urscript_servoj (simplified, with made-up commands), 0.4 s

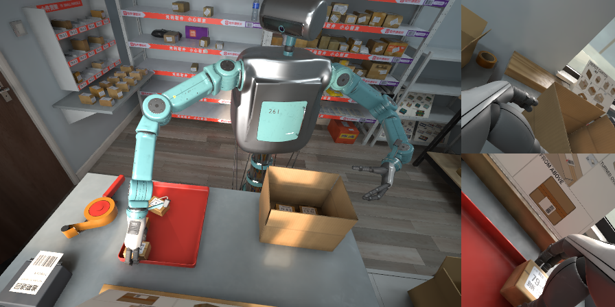R joints 66 63 -103 59 74 -17 25, 496 -579 43, -2 -10 -99, 98 -20 0, 65, tips 15 7 125, 21 87 126, 4 87 125. L joints 7 66 -22 103 129 -39 17, 413 238 228, -14 -96 -26, -96 6 27, 96, tips 15 12 123, 21 -106 124, 4 -106 126. Torso joints 459. Base. Camera 864 -359 797, -74 15 -66, 14 99 6
right: servoj([1.1524, 1.1071, -1.8031, 1.0212, 1.2977, -0.3046, 0.4324])
right: rq_move(84)
right: set_thumb([0.015, 0.007, 0.125])
right: set_index([0.021, 0.087, 0.126])
right: set_middle([0.004, 0.087, 0.125])
left: servoj([0.1273, 1.1493, -0.3833, 1.8050, 2.2506, -0.6803, 0.2946])
left: rq_move(0)
left: set_thumb([0.015, 0.012, 0.123])
left: set_index([0.021, -0.106, 0.124])
left: set_middle([0.004, -0.106, 0.126])
set_torso([0.459])
set_base([0.000, 0.000, 0.0000])

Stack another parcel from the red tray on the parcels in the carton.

right: servoj([1.1525, 1.1071, -1.8029, 1.0207, 1.2926, -0.3047, 0.4370])
right: rq_move(132)
right: set_thumb([0.015, 0.017, 0.125])
right: set_index([0.021, 0.077, 0.126])
right: set_middle([0.004, 0.074, 0.125])
left: set_index([0.021, -0.105, 0.124])
set_base([0.000, 0.000, -0.0001])
